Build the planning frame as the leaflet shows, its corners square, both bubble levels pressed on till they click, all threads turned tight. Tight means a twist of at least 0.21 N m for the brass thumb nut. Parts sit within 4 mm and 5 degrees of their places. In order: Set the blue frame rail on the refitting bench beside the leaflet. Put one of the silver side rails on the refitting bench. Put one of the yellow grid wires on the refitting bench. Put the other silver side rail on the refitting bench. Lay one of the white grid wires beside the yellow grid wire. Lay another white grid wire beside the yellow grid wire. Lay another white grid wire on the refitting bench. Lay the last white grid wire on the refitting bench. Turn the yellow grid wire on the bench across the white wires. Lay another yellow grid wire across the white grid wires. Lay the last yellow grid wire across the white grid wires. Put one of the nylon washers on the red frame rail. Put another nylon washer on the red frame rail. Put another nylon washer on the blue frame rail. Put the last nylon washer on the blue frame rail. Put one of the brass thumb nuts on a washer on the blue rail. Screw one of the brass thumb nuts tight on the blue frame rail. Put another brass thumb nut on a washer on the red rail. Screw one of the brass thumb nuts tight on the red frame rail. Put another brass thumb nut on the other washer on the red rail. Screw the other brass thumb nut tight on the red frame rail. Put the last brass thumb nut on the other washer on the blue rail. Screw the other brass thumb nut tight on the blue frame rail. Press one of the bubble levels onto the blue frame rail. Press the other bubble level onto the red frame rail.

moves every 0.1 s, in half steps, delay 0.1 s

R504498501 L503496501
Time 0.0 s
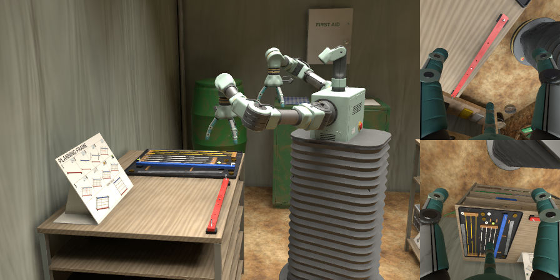C516 R580605809500600500445500416142t500418647i571541647m429541647e621566863 L515626711500600500554500584142t500582647i571459647m429459647e543590651

R504492501 L503492501
R504480501e497484499 L503480501e497482503
R503466501e497470499 L504466501e497468503
R502460499e498462501 L504458501e499460503
R504470499e498472501 L504468501
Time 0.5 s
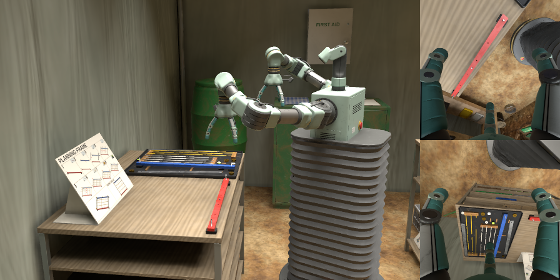C516 R580603809500600500445500416142t500418647i571541647m429541647e621564863 L515624711500600500554500584142t500582647i571459647m429459647e543588651

R504486501
hold
hold
hold
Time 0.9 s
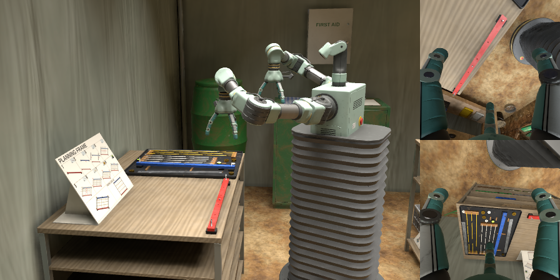C516 R580600809500600500445500416142t500418647i571541647m429541647e621560863 L515620711500600500554500584142t500582647i571459647m429459647e543584651

hold
Rt500502500i499499500m501499500 L504476501
Rt500510500i492495500m508495500 L504458501
Rt500512500i490494500m510494500 L503440501
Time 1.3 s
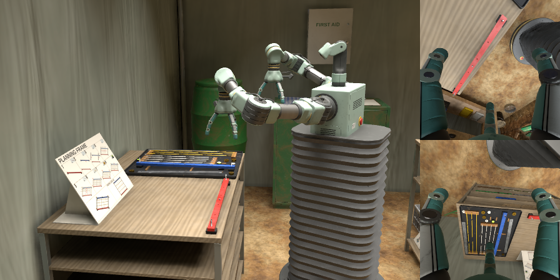C516 R580600809500600500445500416142t500419647i570541647m430541647e621560863 L515620711500600500554500584142t500582647i571459647m429459647e543584651

Rt500510500i491495500m509495500 L504438501
Rt500507499i491495499m509495499 L503454501
Rt500506500i491495500m509495500 L504474501
Rt500505500i491495500m509495500
